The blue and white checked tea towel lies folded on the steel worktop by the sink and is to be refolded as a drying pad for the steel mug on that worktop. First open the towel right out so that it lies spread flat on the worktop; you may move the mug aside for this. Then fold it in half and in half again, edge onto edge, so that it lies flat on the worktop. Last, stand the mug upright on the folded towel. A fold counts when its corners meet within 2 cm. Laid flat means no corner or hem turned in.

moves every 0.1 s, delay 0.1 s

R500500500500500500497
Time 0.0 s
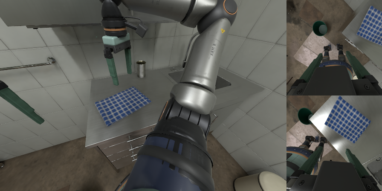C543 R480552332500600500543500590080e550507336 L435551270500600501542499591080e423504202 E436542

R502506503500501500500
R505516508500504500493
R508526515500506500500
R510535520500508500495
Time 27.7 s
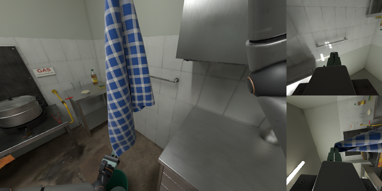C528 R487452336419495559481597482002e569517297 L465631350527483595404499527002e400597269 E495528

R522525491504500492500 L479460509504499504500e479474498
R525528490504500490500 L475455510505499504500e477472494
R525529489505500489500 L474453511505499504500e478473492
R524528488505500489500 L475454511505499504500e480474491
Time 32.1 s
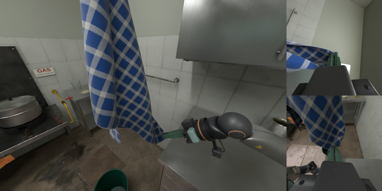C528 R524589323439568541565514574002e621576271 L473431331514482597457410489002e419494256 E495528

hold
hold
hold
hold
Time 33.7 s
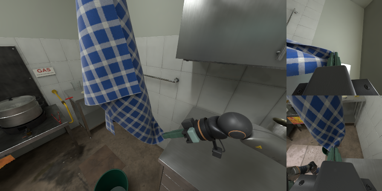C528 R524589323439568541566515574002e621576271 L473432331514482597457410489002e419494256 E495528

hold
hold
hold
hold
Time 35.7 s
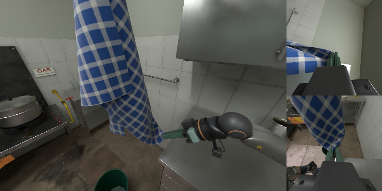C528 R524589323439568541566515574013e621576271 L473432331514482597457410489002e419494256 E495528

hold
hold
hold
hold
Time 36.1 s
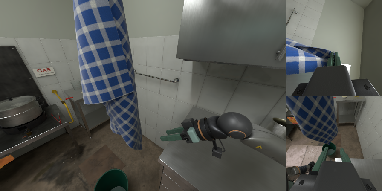C528 R524589323439568541566515574040e621576271 L473432331514482597457410489002e419494256 E495528

hold
hold
hold
hold
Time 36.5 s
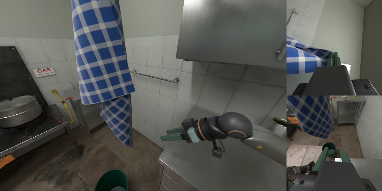C528 R524589323439568541566515574040e621576271 L473432331514482597457410489002e419494256 E495528

hold
hold
hold
hold
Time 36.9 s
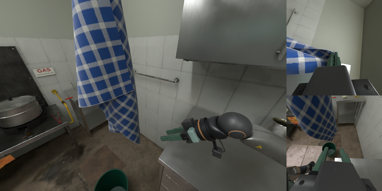C528 R524589323439568541566515574040e621576271 L473432331514482597457410489002e419494256 E495528

hold
hold
hold
hold
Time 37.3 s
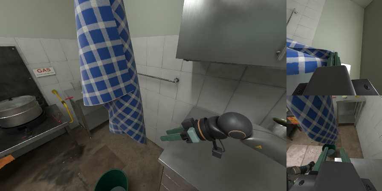C528 R524589323439568541566515574040e621576271 L473432331514482597457410489002e419494256 E495528

hold
hold
hold
hold
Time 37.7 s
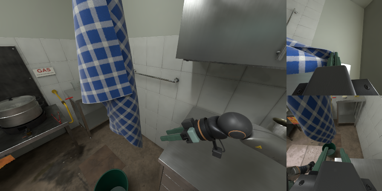C528 R524589323439568541566515574040e621576271 L473432331514482597457410489002e419494256 E495528

hold
hold
hold
hold
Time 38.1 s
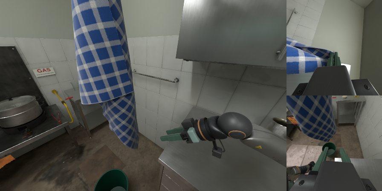C528 R524589323439568541566515574040e621576271 L473432331514482597457410489002e419494256 E495528

hold
hold
hold
hold
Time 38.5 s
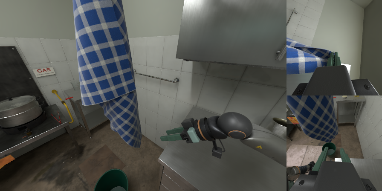C528 R524589323439568541566515574040e621576271 L473432331514482597457410489002e419494256 E495528

hold
hold
hold
hold
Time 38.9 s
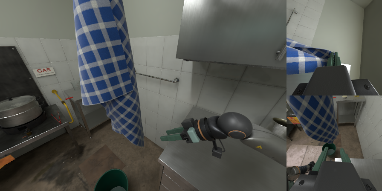C528 R524589323439568541566515574040e621576271 L473432331514482597457410489002e419494256 E495528

hold
hold
hold
hold
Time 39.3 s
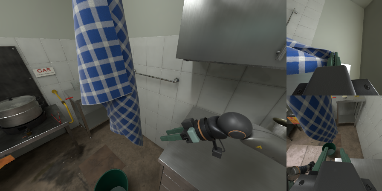C528 R524589323439568541566515574040e621576271 L473432331514482597457410489002e419494256 E495528

hold
hold
hold
hold
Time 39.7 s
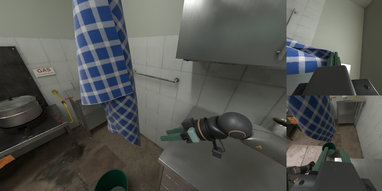C528 R524589323439568541566515574040e621576271 L473432331514482597457410489002e419494256 E495528

hold
hold
hold
hold
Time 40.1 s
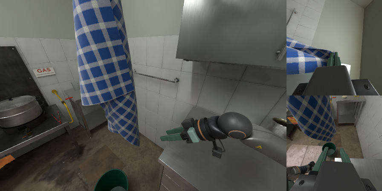C528 R524589323439568541566515574040e621576271 L473432331514482597457410489002e419494256 E495528

hold
hold
hold
hold
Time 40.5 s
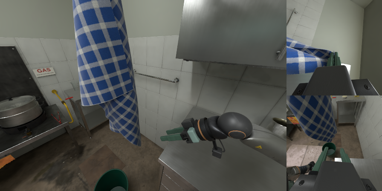C528 R524589323439568541566515574040e621576271 L473432331514482597457410489002e419494256 E495528

hold
hold
hold
hold
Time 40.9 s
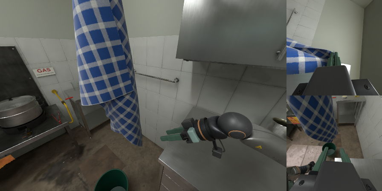C528 R524589323439568541566515574040e621576271 L473432331514482597457410489002e419494256 E495528

hold
hold
hold
hold
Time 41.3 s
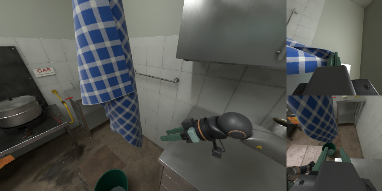C528 R524589323439568541566515574040e621576271 L473432331514482597457410489002e419494256 E495528

hold
hold
hold
hold
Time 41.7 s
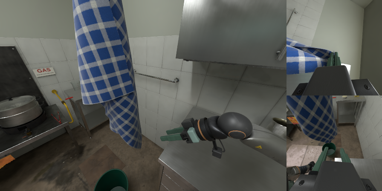C528 R524589323439568541566515574040e621576271 L473432331514482597457410489002e419494256 E495528

hold
hold
hold
R498500502495501504500 L501499502500498500500
R497500504488502508497 L501499505500496501500e509499504
